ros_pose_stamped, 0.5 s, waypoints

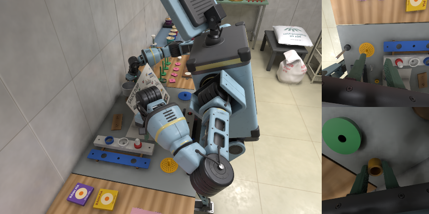R 618 -306 21, 18 -10 -98, 50 87 0, 29. L 259 403 279, 0 0 -100, 97 -24 0, 39. Base. Camera 78 936 916, 20 -74 -64, -97 -23 -3
right_pose: {position: {x: 0.6180, y: -0.3062, z: 0.0213}, orientation: {x: 0.256, y: 0.961, z: -0.026, w: 0.101}}
right_gripper: {position: 0.0287}
left_pose: {position: {x: 0.2594, y: 0.4026, z: 0.2791}, orientation: {x: 0.789, y: 0.615, z: -0.001, w: 0.001}}
left_gripper: {position: 0.0394}
base: {forward: 0.0000, left: 0.0000, turn_left: 0.000}

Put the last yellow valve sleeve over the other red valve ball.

right_pose: {position: {x: 0.6180, y: -0.3062, z: 0.0513}, orientation: {x: 0.260, y: 0.960, z: -0.026, w: 0.095}}
right_gripper: {position: 0.0178}
left_pose: {position: {x: 0.2591, y: 0.4025, z: 0.2791}, orientation: {x: 0.791, y: 0.612, z: -0.003, w: 0.001}}
base: {forward: -0.0005, left: 0.0001, turn_left: 0.000}
